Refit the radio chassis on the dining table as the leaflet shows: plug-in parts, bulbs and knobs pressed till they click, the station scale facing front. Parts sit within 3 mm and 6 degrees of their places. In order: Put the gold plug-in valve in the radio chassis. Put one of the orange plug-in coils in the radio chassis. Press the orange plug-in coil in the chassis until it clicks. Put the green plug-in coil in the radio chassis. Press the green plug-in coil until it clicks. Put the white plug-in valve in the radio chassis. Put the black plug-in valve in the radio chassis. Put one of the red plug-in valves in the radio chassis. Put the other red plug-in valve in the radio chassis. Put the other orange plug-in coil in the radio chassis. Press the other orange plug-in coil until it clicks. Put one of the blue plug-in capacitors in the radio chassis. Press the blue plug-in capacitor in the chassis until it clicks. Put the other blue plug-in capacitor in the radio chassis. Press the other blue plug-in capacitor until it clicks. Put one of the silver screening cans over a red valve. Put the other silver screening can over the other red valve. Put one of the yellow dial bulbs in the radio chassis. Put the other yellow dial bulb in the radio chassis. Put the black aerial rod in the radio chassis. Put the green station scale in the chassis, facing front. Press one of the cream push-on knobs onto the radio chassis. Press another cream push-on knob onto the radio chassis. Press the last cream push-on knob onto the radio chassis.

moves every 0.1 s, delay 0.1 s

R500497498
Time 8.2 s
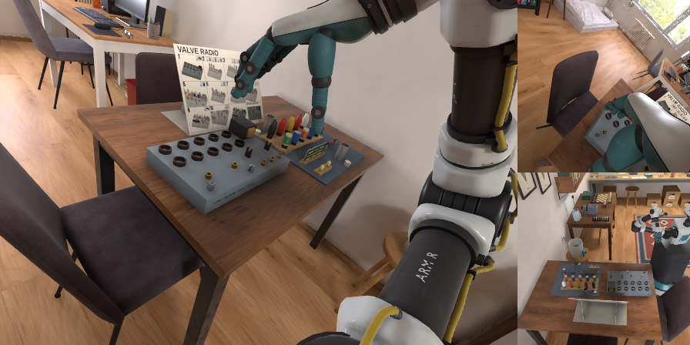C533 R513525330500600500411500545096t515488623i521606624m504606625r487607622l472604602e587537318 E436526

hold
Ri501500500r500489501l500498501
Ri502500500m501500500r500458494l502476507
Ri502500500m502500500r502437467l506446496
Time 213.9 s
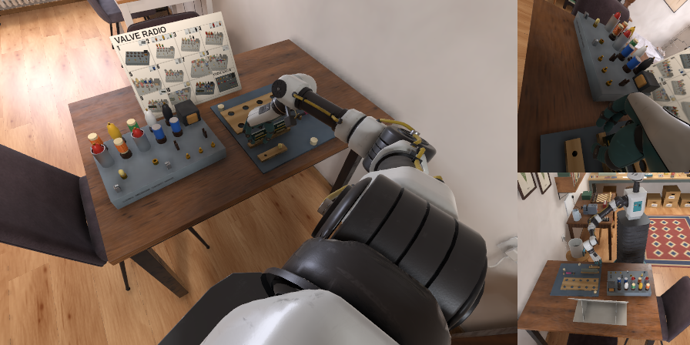C554 R506652395500600501401500510024t515527624i523567625m506567625r490541566l478539559e567590326 E451553

R541508511
R529510508
R516508503
hold
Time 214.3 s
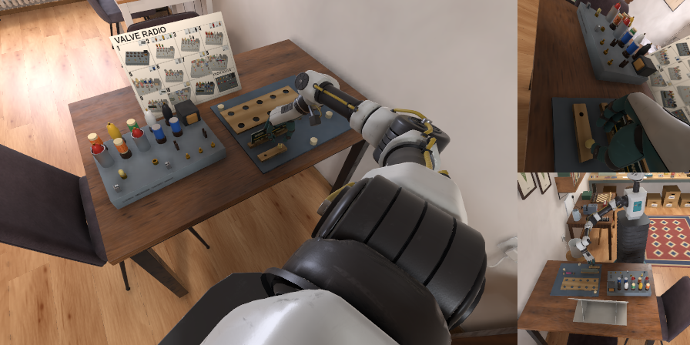C554 R521656400500600501401500510024t515527624i523567625m506567625r490541566l478539559e570585327 E451553

hold
hold
hold
R500506499
R501514499
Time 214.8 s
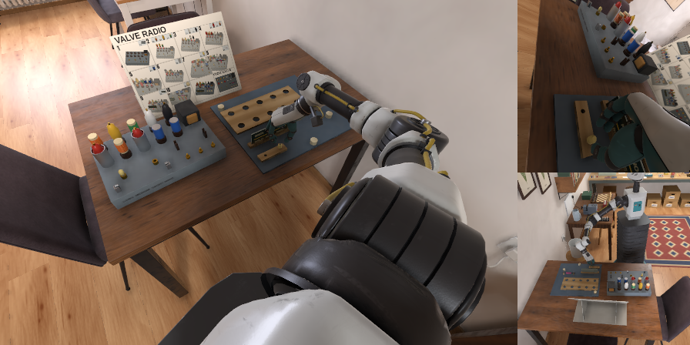C554 R522656400500600501401500510024t515527624i523567625m506567625r490541566l478539559e570585327 E451553

R501517499
R501513500
R500507499
hold
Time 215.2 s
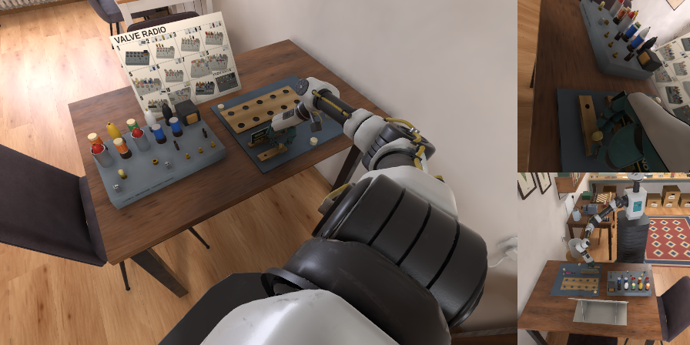C554 R522663400500600500401500510024t515527624i523567625m506567625r490541566l478539559e566590327 E451553

hold
hold
hold
Rt500505500i500496500m500496500
hold
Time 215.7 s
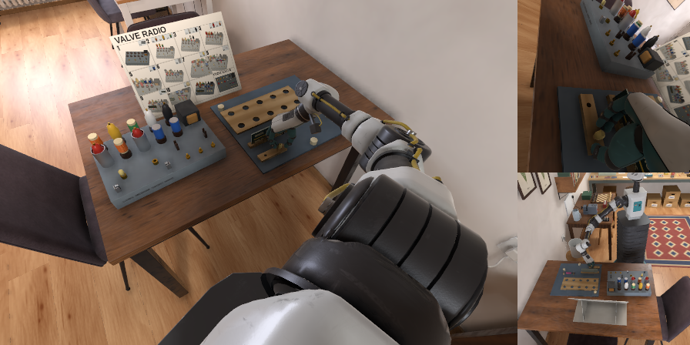C554 R522664400500600501401500510024t515527624i523566625m506566625r490541566l478539559e565591327 E451553

Rt500505500i500496500m500496500
Rt500504500i500496500m500496500
Rt500504500i500496500m500496500
Rt500504500i500495500m500496500
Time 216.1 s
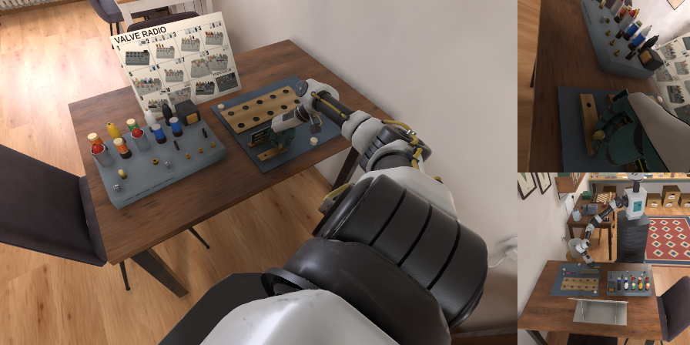C554 R522664400500600501401500510012t515533624i523561625m506561625r490541566l478539559e565591327 E451553

Rt500504500i500495500m500496500
Rt499500500i500499500m500496500
Rt500504499i500498499m501500500
Rt501510496i499496498m500498498r500500499l501500499
